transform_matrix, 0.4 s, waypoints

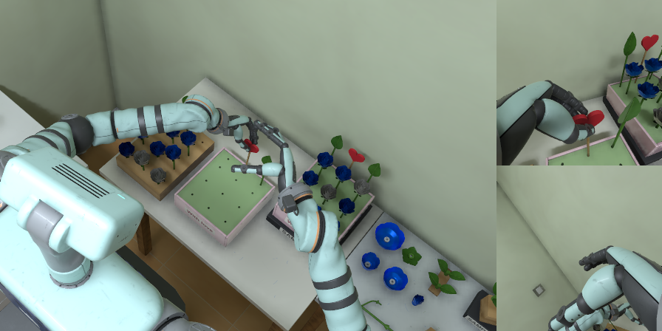R 371 -67 591, -24 96 -10, 96 26 12, 81, tips 13 -10 103, 18 89 104, 3 90 105. L 583 47 204, 0 -61 -79, -99 -10 8, 15, tips 13 -25 104, 17 -53 105, 3 -53 105. Base. Camera -125 -348 1537, 43 23 -87, 63 -77 10
right matrix: -0.139 0.960 -0.245 0.371 0.072 0.256 0.964 -0.067 0.988 0.116 -0.104 0.591; gripper: 0.081; thumb: 0.013 -0.010 0.103; index: 0.018 0.089 0.104; middle: 0.003 0.090 0.105
left matrix: 0.130 -0.991 -0.005 0.583 -0.785 -0.100 -0.612 0.047 0.606 0.083 -0.791 0.204; gripper: 0.015; thumb: 0.013 -0.025 0.104; index: 0.017 -0.053 0.105; middle: 0.003 -0.053 0.105
base: 0.000 0.000 0.000

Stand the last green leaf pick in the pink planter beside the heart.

right matrix: -0.140 0.959 -0.245 0.370 0.073 0.257 0.964 -0.067 0.988 0.117 -0.106 0.591
left matrix: 0.130 -0.991 -0.005 0.583 -0.785 -0.100 -0.612 0.051 0.606 0.083 -0.791 0.233; gripper: 0.019; thumb: 0.013 -0.023 0.104; index: 0.017 -0.055 0.105; middle: 0.003 -0.055 0.106
